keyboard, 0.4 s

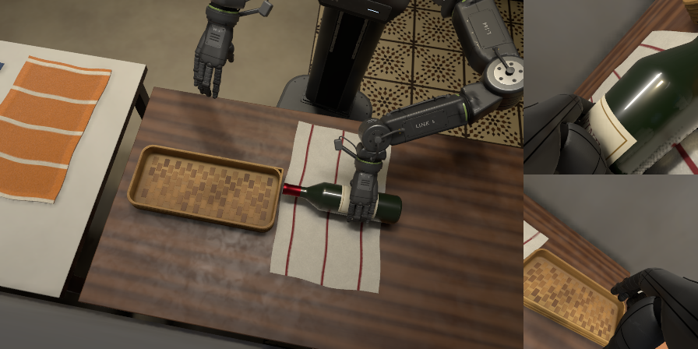R -71 688 522, 0 100 0, -36 0 -93, 81, tips 13 -10 103, 18 89 104, 3 90 105, -11 90 102, -24 88 86. L 256 942 315, 5 99 -14, 19 13 97, 65, tips 12 0 104, 18 -81 106, 4 -73 106, -11 -75 103, -23 -87 86. Base. Camera 973, 2 92 39, 100 -2 0

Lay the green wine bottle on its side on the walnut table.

L> f5 w1 x15 ring 1 -1 0
